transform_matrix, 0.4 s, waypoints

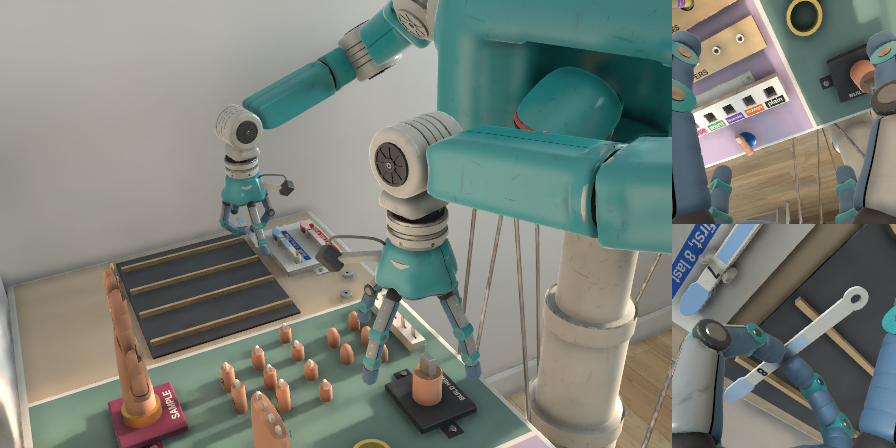R 134 -609 51, -1 -2 -100, 93 -36 0, 5, tips 0 -9 111, 90 0 114, 0 9 111, -89 0 115. L 350 -46 211, 0 0 -100, 0 -100 0, 126, tips 0 73 123, 73 0 123, 0 -73 123, -73 0 123. Base. Camera 817 310 666, -62 -62 -47, -69 72 -4
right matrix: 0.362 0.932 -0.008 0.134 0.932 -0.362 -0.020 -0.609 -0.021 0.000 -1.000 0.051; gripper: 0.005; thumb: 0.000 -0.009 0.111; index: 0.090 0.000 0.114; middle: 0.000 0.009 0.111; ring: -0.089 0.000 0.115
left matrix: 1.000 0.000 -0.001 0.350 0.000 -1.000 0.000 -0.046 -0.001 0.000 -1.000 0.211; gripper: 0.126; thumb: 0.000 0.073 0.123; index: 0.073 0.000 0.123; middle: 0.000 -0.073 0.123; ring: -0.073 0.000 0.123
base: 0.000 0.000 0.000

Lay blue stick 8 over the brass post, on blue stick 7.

right matrix: 0.347 0.938 -0.010 0.085 0.937 -0.347 -0.029 -0.571 -0.031 0.000 -1.000 0.046; gripper: 0.000; thumb: 0.000 -0.007 0.110; index: 0.087 0.000 0.116; middle: 0.000 0.006 0.109; ring: -0.086 0.000 0.116
